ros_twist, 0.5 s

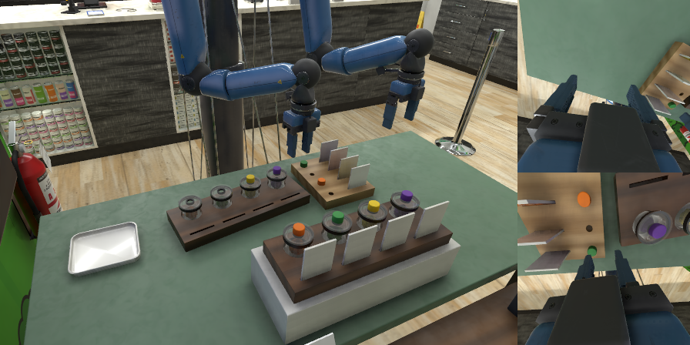R 357 -11 957, 0 -1 -100, -6 -100 1, 40. L 455 296 1012, 0 0 -100, 0 -100 0, 94. Base. Camera 1001 -597 1466, -68 47 -56, 56 83 1

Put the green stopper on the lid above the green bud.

right_twist: {linear: {x: -0.006, y: 0.044, z: -0.038}, angular: {x: 0.00, y: 0.00, z: 0.00}}
right_gripper: {position: 0.040}
left_twist: {linear: {x: 0.000, y: 0.000, z: 0.000}, angular: {x: 0.00, y: 0.00, z: 0.00}}
left_gripper: {position: 0.094}
cmd_vel: {linear: {x: 0.000, y: 0.000}, angular: {z: 0.000}}
